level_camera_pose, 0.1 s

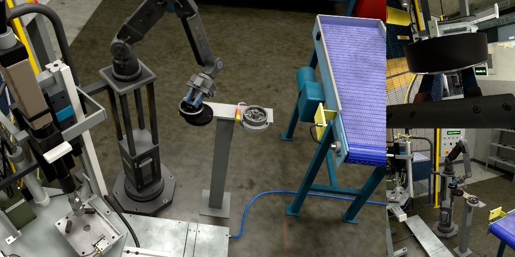R 10 883 986, -50 51 -70, 82 0 -58, 28. Camera 1056, 1 72 69, 100 -2 0
R503721497450551430582500442028

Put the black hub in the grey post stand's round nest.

R508724507450550429582500442000
